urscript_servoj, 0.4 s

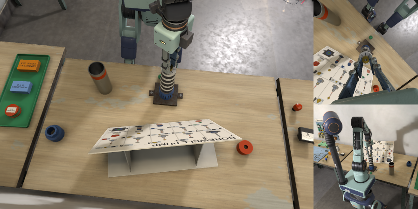R joints -8 14 8 120 -2 47 139, 410 103 226, -1 0 -100, -85 52 1, 24. Torso joints 366. Base. Camera 799 93 784, -40 -3 -92, -10 99 1
servoj([-0.1419, 0.2409, 0.1323, 2.0937, -0.0380, 0.8154, 2.4178])
rq_move(211)
set_torso([0.366])
set_base([0.000, 0.000, 0.0000])

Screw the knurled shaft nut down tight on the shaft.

servoj([-0.1418, 0.2414, 0.1310, 2.0927, -0.0381, 0.8156, 2.4252])
rq_move(185)
set_base([0.000, 0.000, -0.0002])
